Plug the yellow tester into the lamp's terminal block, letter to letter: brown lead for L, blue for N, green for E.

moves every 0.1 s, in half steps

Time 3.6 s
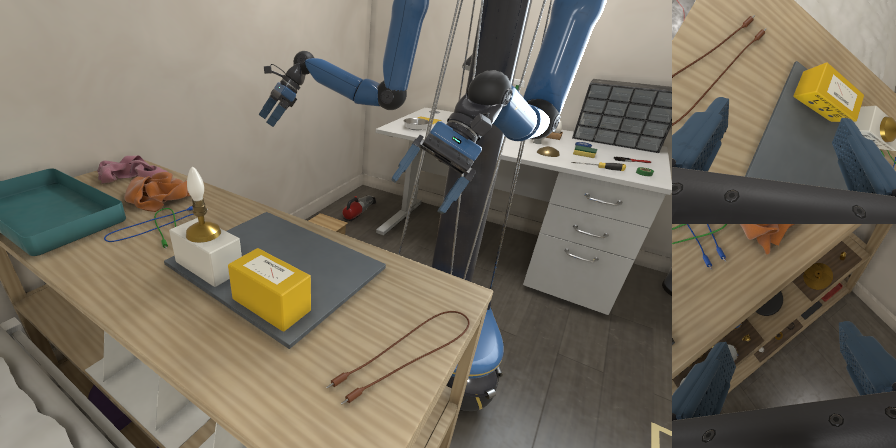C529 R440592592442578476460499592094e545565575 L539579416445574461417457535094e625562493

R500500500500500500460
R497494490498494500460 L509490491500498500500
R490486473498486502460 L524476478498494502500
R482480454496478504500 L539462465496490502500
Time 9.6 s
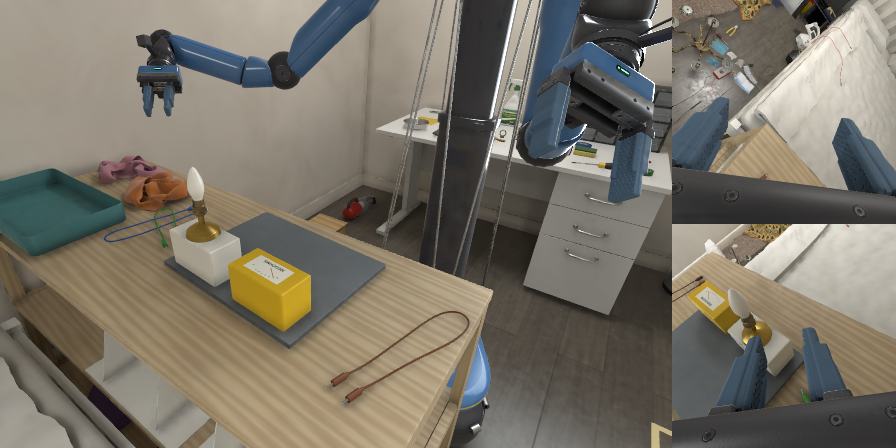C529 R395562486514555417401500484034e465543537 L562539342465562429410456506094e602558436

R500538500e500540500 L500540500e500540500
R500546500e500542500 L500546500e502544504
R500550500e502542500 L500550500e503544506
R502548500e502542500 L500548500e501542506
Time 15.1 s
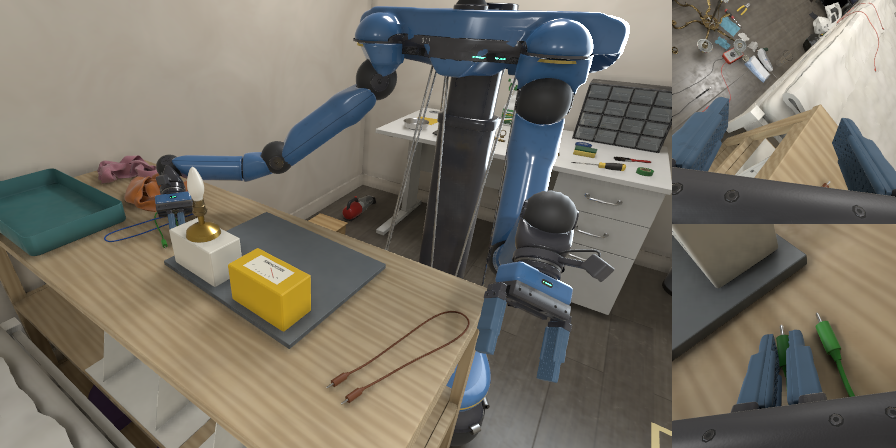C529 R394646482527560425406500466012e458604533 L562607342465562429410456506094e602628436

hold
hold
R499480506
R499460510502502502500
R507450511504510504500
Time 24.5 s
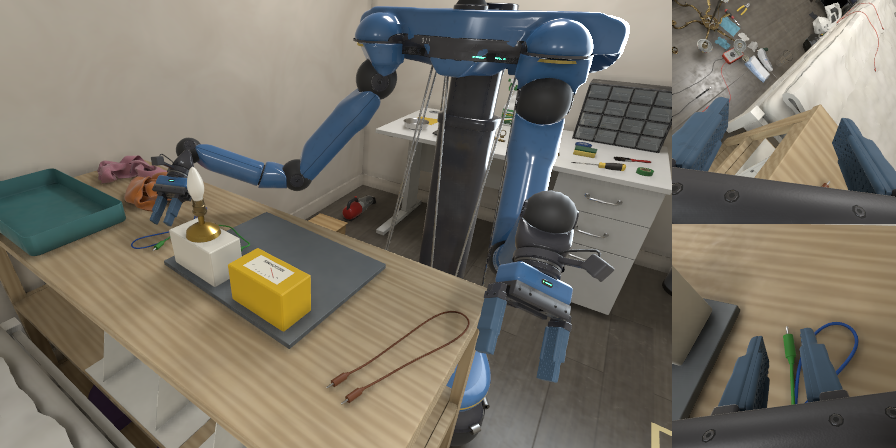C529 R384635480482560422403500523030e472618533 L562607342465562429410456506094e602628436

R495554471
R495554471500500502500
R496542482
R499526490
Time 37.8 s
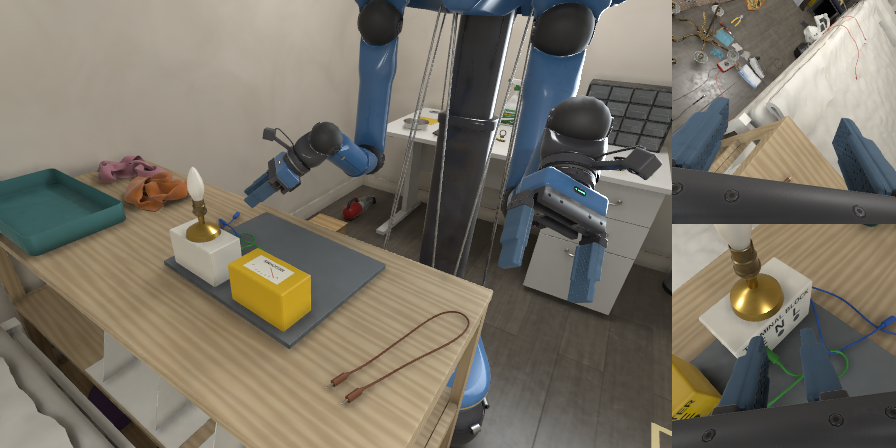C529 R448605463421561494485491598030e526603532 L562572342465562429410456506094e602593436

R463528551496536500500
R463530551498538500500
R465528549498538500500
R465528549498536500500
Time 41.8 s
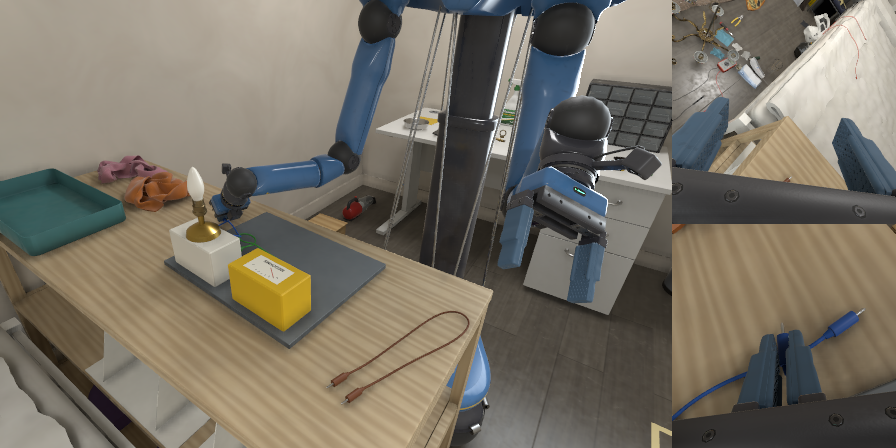C529 R418641508456571555578500562011e508600523 L562572342465562429410456506094e602593436

R532450459504476502500
R538464453504470502500
R540480454502466502500
R538490453502464502500
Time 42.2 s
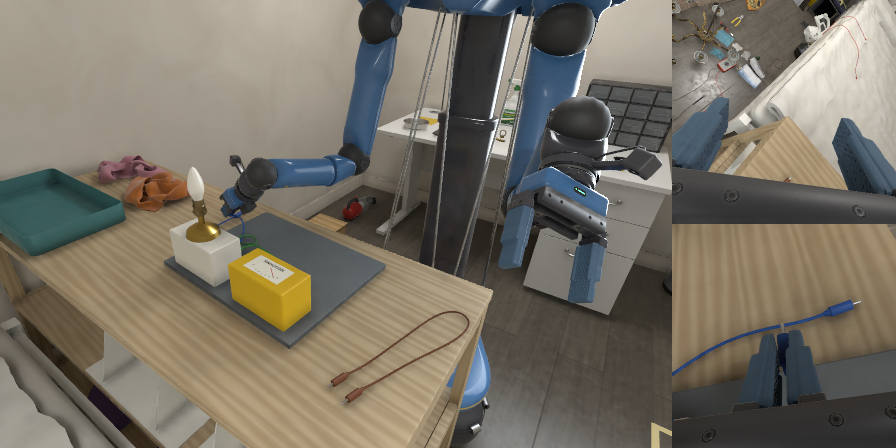C529 R426633498444569545563500578011e516602526 L562572342465562429410456506094e602593436

R538494453504462500500
R541494452504462500500
R541494452502464502500
R541494452502464502500
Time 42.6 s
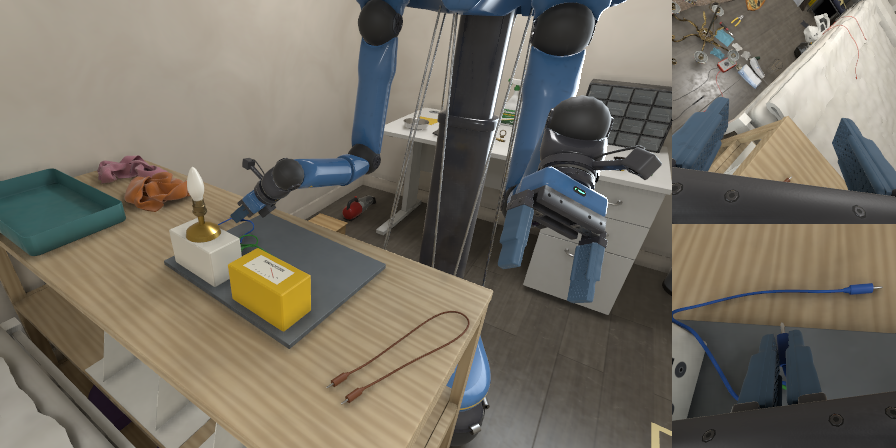C529 R435631487432567529538498592011e524603532 L562572342465562429410456506094e602593436

R541492450504462500500
R543492450504462500500
R543494450502464502500
R543496450502464502500
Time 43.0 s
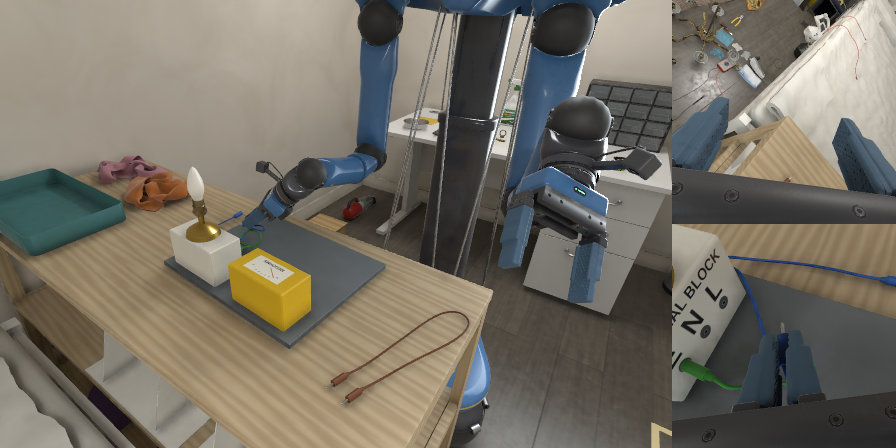C529 R445630476426566511510496599011e528604538 L562572342465562429410456506094e602593436

R545496450502462500500
R545496450502462500500
R545496450502464502500
R547496452504464502500
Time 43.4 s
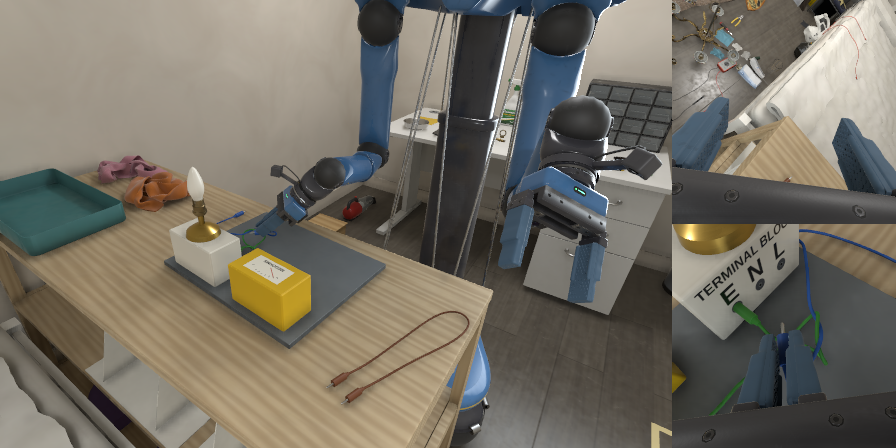C529 R455629464425565490482493598011e530603542 L562572342465562429410456506094e602593436

R549496450504462502500
R549498450504462502500
R549496450504464502500
R553496449504464502500
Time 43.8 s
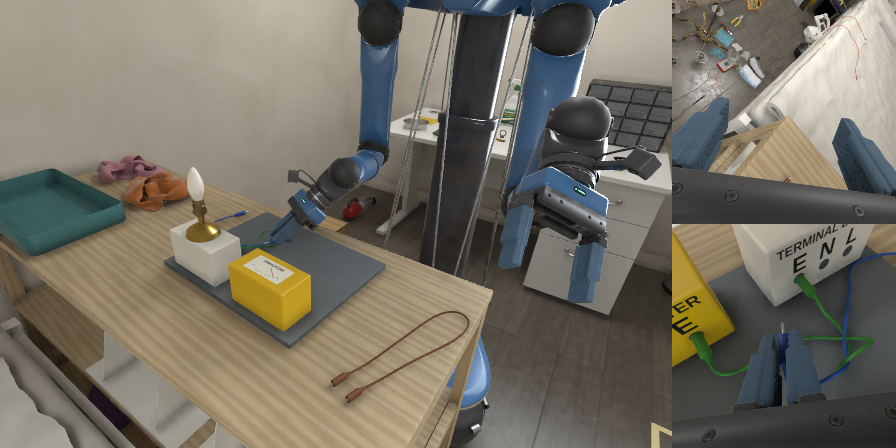C529 R466628453429564472455489589011e531603545 L562572342465562429410456506094e602593436

R555496449504462502500
R553498449504462504500
R551502446504464504500
R544514440504466502500
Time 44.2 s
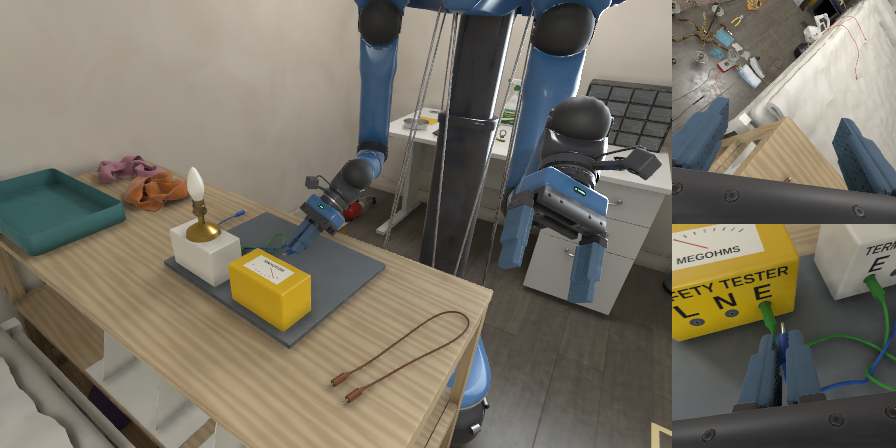C529 R478628441437563454432485572011e530603545 L562572342465562429410456506094e602593436

R530524436504470502500
R507532448502482502500
R489532467
R487520485500498500500
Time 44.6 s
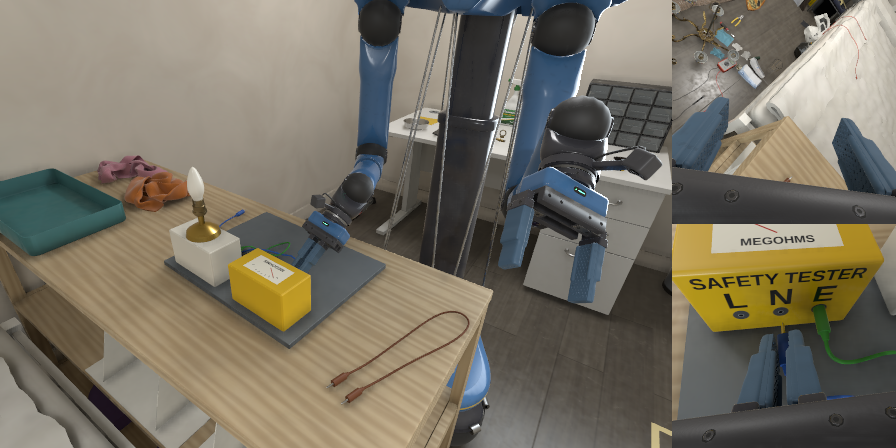C529 R480634430443563447423482561011e529604539 L562572342465562429410456506094e602593436

hold
hold
hold
hold
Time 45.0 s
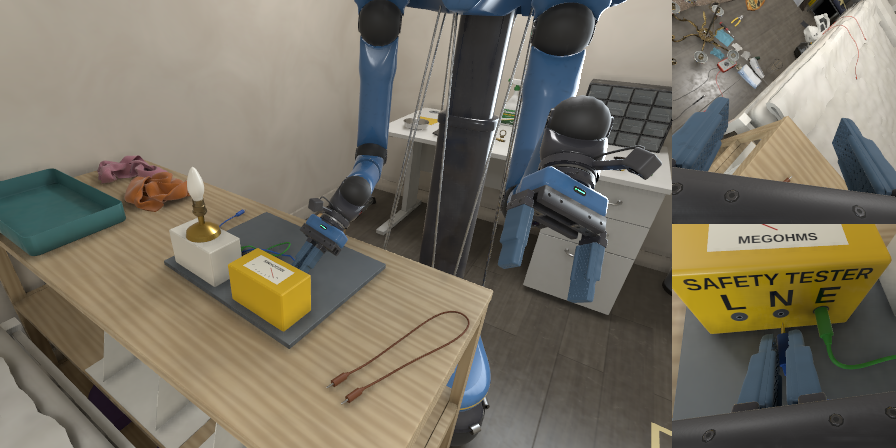C529 R480635430443563447423482561011e529604539 L562572342465562429410456506094e602593436

R498498496
R495496493
R493496493
R495498493500500498500
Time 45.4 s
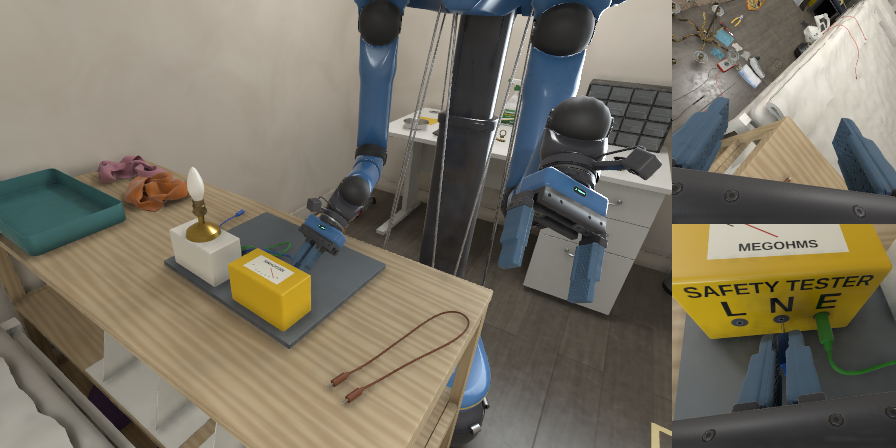C529 R479635428443563447423482561011e529604538 L562572342465562429410456506094e602593436

R495500493
R495500493
R495500491
R493498491
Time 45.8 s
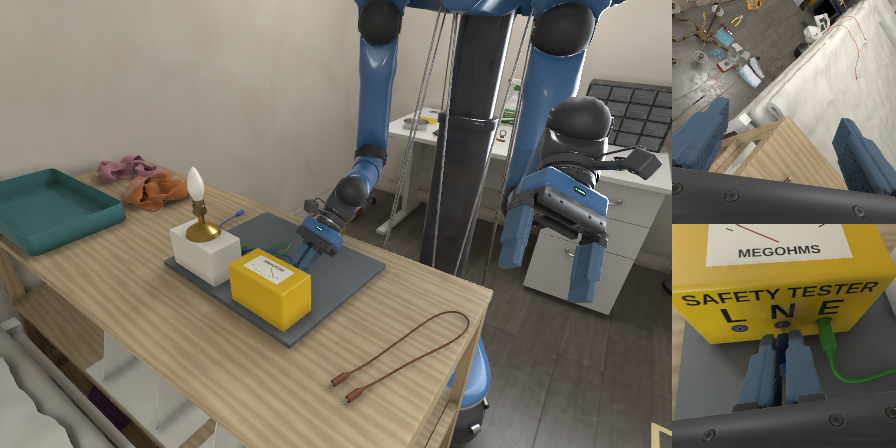C529 R478635427444564447423483561011e528603536 L562572342465562429410456506094e602593436

R491498491
R491498489498500502500
R491498489
R489498489
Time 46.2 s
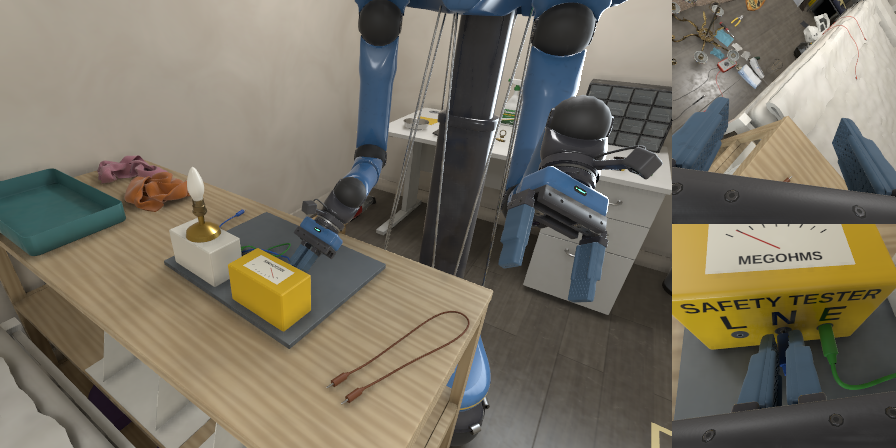C529 R477635426444564447423483561011e528603534 L562572342465562429410456506094e602593436

R487498487
R487498485
R487498485
hold
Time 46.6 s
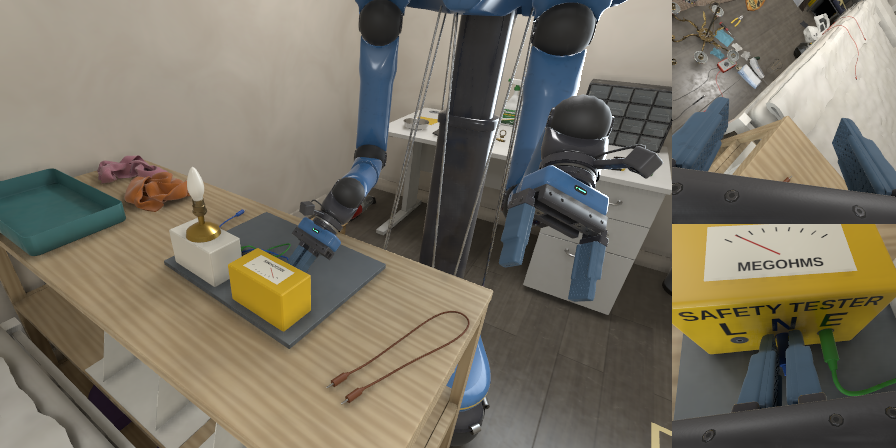C529 R476635425444564448423483561011e527603533 L562572342465562429410456506094e602593436

R495498493
R498498498
R502496502
R504496504
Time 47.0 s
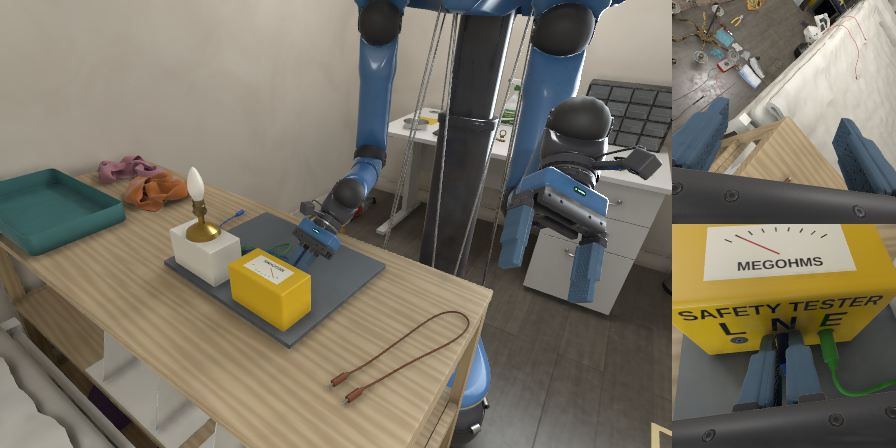C529 R476635425444564447423483561011e528603534 L562572342465562429410456506094e602593436

hold
R504496504
hold
hold
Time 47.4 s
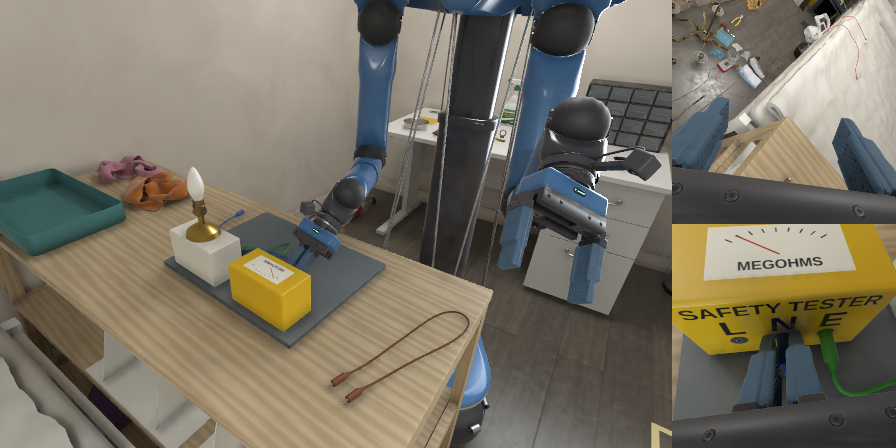C529 R476635425444563447423483561011e528603534 L562572342465562429410456506094e602593436

R502498502
hold
R502498502
hold
R500498500
hold
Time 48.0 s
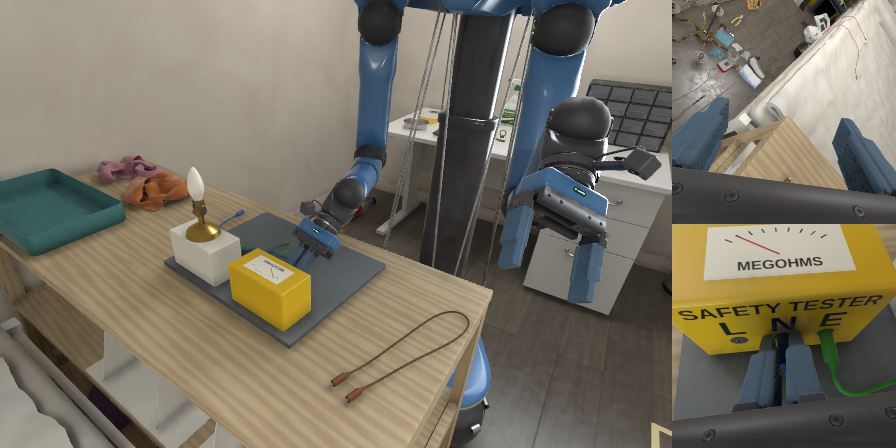C529 R476635425444563447423483561011e528603534 L562572342465562429410456506094e602593436

hold
hold
hold
R500500500500500500515
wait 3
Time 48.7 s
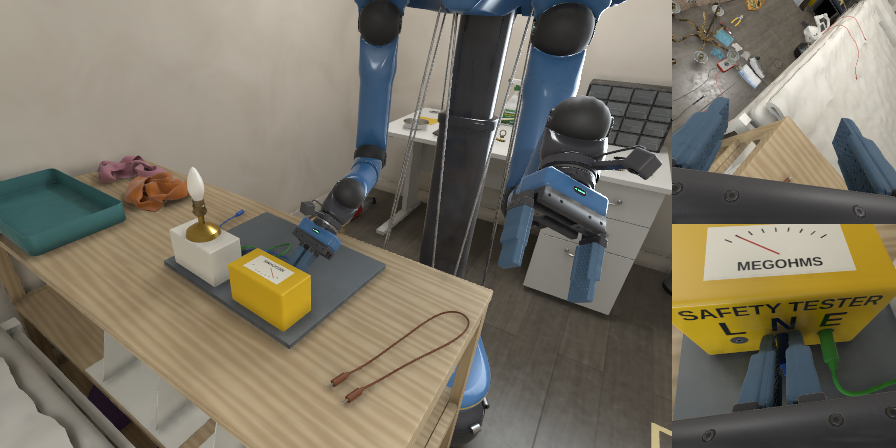C529 R476635425444563447423483561014e528603534 L562572342465562429410456506094e602593436

hold
hold
R507488507
R519468514
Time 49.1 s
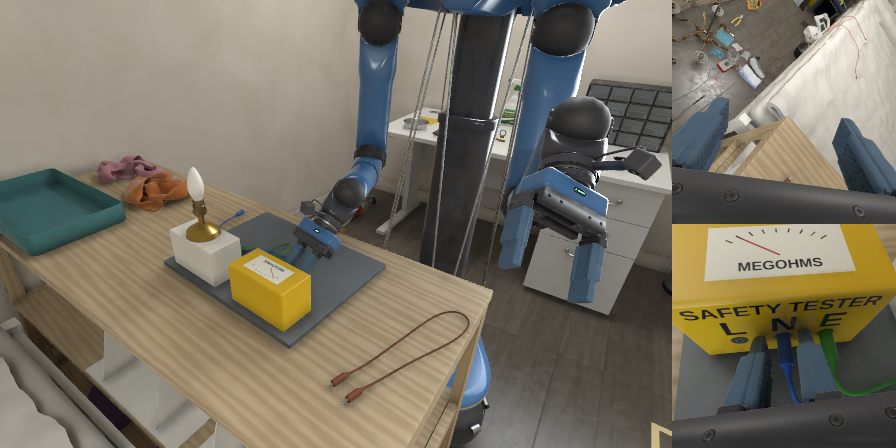C529 R476634425444563447423483561026e528603534 L562572342465562429410456506094e602593436

R518456528500506500500
R504456545498516500500
R487466553498526498524
R469482557498532498500
